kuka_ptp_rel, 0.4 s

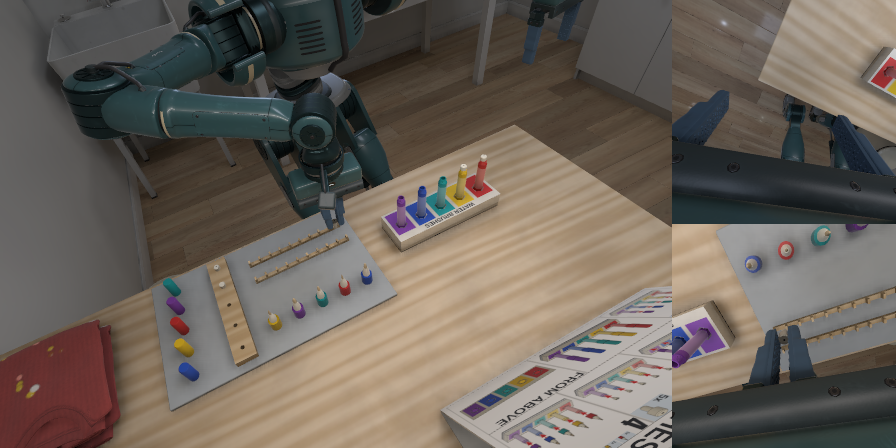R joints 110 57 -115 110 -83 80 -111, 429 -269 132, 0 -1 -100, -34 -94 1, 10. L joints 104 54 -88 98 -80 102 -135, 463 278 243, 0 0 -100, 0 -100 0, 110. Torso joints 362. Base. Camera 829 -492 640, -57 32 -75, 62 77 -14

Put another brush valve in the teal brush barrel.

R: PTP_REL {A1 -2.24, A2 -15.73, A3 5.41, A4 -6.58, A5 3.77, A6 0.22, A7 6.58}
R: GRIP(0.4)
